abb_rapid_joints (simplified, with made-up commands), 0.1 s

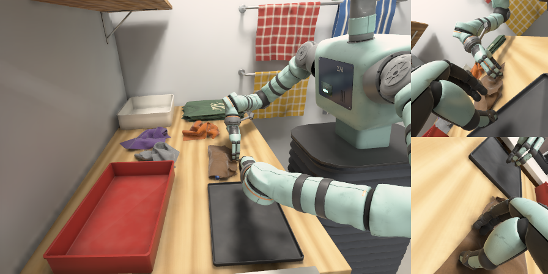R joints 34 40 -35 116 89 -85 -1, 401 -89 794, 0 0 -100, 17 99 0, 36, tips 13 15 105, 18 64 105, 4 64 105. L joints 39 67 -49 109 145 -46 -68, 412 131 843, 3 -50 -86, -4 86 -50, 24, tips 12 -21 104, 18 -58 105, 4 -58 105. Torso joints 209. Base. Camera 551 714 1258, -4 -90 -43, -100 7 -5
T_ROB_R: MoveAbsJ [33.7,40.2,-35.0,115.7,89.2,-85.5,-1.2], v10, fine, tool0;
T_ROB_R: g_MoveTo 36.3;
T_ROB_R: Set_thumb [12.6,14.9,104.6];
T_ROB_R: Set_index [17.6,63.7,105.2];
T_ROB_R: Set_middle [3.7,63.9,105.2];
T_ROB_L: MoveAbsJ [39.0,66.7,-49.3,109.2,145.0,-45.6,-68.4], v10, fine, tool0;
T_ROB_L: g_MoveTo 24.2;
T_ROB_L: Set_thumb [12.5,-21.0,104.3];
T_ROB_L: Set_index [17.5,-57.8,105.2];
T_ROB_L: Set_middle [3.5,-57.9,105.1];
Set_torso [209.5];
Set_base [0.0,0.0,0.0];

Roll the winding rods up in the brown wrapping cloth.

T_ROB_R: MoveAbsJ [33.5,40.2,-35.0,115.5,89.0,-85.3,-1.4], v10, fine, tool0;
T_ROB_R: g_MoveTo 36.4;
T_ROB_R: Set_thumb [12.7,14.8,104.6];
T_ROB_R: Set_index [17.5,64.0,105.2];
T_ROB_R: Set_middle [3.9,64.2,105.2];
T_ROB_L: Set_thumb [13.2,-20.8,104.0];
T_ROB_L: Set_index [17.1,-58.0,105.1];
Set_base [-0.1,0.1,0.0];
